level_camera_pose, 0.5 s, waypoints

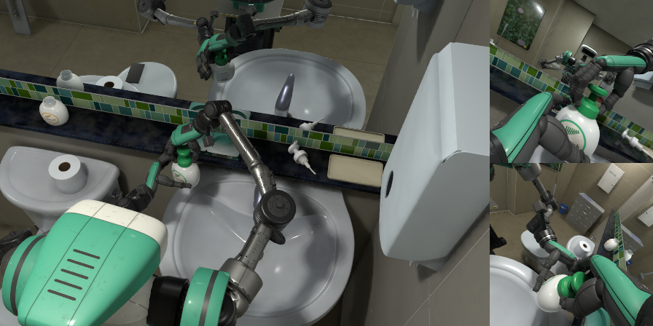R -166 1172 881, -1 100 -9, -100 0 4, 39, tips 17 21 124, 20 75 125, 4 75 126, -12 68 122, -28 70 109. L -177 1226 881, 88 30 37, 31 23 -92, 96, tips 15 12 122, 21 -105 125, 4 -106 126, -13 -107 122, -28 -104 102. Base. Camera 2310, 1 80 59, 100 -1 0
R458793470499600491400500504039t500500500i500500500m500500500r500500500l500500500 L456806470588530537531523408096t500500500i500500500m500500500r500500500l500500500 B500500500

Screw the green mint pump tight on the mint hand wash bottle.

R459793470499600491400500504024t499523494i500485497m501490497 L460808472588530537531523408096i500498499r500501500
